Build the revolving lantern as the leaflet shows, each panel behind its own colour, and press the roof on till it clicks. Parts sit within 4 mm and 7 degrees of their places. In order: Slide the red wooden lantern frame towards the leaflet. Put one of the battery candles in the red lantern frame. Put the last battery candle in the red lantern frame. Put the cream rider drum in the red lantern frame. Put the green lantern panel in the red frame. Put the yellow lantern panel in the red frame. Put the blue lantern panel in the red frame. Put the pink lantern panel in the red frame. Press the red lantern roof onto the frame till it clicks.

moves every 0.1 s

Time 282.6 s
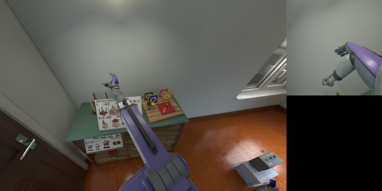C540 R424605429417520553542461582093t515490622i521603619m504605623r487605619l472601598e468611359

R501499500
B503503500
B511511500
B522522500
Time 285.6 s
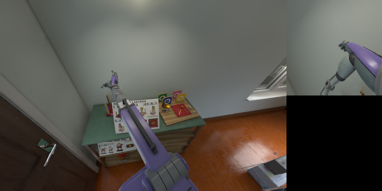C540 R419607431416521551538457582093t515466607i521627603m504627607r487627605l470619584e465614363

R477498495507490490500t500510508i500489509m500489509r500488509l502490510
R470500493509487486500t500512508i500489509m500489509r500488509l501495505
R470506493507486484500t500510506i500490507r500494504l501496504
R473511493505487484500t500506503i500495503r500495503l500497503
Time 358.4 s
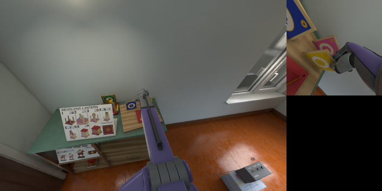C539 R510675452546587515469500595001t515539623i524556621m507556624r491531578l482532570e503627394

Rt500505498i499499500m499497499r500500499
Rt501508497m499496499r500499496l501500498
R500498500m500496499l501499497
R500489500i500498499r500499496l501499496
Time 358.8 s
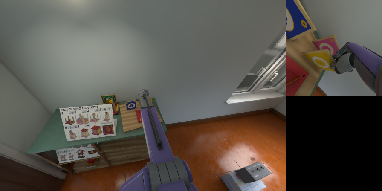C539 R510675452546587515469500595001t515540622i523556622m506555624r492531576l482532568e503627394

R500479499r500499496l501500497
R501475499m500496498r500499496l501500497
R501477499
R501486499t500506498i499498500r500499496
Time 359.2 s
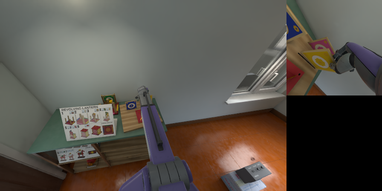C539 R510666451546587515469500595001t515540622i524556621m507555623r492530572l483531564e503620394

hold
R500499500
hold
hold
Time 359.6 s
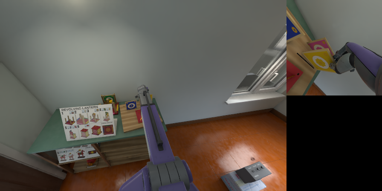C539 R510664452546587515469500595001t515540622i524556622m507555623r492529571l483531563e503618394

hold
R500485499500496500500
R498469499500492500500
R495456498500489500500
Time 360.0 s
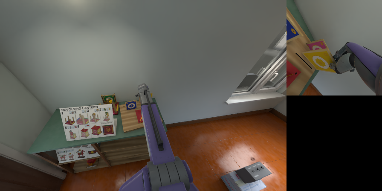C539 R509658451545587517464500593001t515540622i524556622m507555623r492529571l483531563e504613393

R490450497500486500500
R482449496500484500500
R475451497500483500500
R468458496500482500500
